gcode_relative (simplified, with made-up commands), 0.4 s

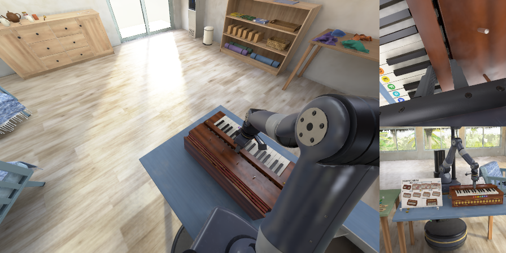R 440 214 161, 0 0 -100, -98 20 0, 30. Base. Camera 1 201 775, 50 38 -78, 61 -79 0

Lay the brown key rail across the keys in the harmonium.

G91 G1 X-0.1 Y-0.3 Z-3.8 A0.0 B0.0 C0.0 S0.0
